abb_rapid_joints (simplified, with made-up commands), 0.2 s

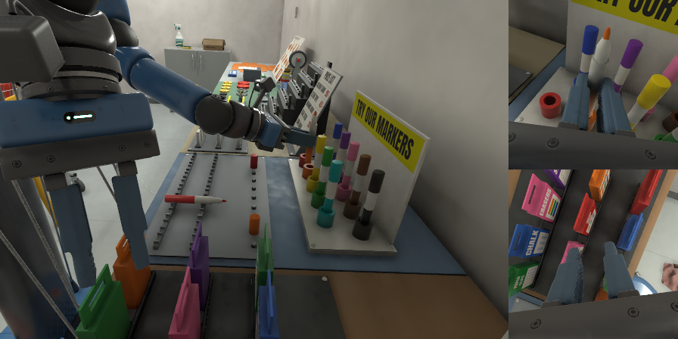R joints 19 -17 130 -16 -92 -143, 350 -377 173, 22 -38 -90, -86 -51 0, 27. L joints -34 4 72 -80 -48 -86, 587 68 110, 92 25 -28, 27 -96 0, 15. Torso joints 802. Base. Camera 453 -544 346, 2 88 -47, 100 0 5
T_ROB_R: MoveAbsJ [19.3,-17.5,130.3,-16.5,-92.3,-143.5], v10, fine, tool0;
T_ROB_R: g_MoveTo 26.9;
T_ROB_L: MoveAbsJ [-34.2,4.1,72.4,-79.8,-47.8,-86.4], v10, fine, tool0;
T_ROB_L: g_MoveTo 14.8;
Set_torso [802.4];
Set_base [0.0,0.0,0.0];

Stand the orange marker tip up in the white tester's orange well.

T_ROB_L: MoveAbsJ [-33.9,4.7,71.3,-80.3,-47.5,-85.8], v30, fine, tool0;
T_ROB_L: g_MoveTo 0.0;
Set_base [-0.1,0.0,0.0];
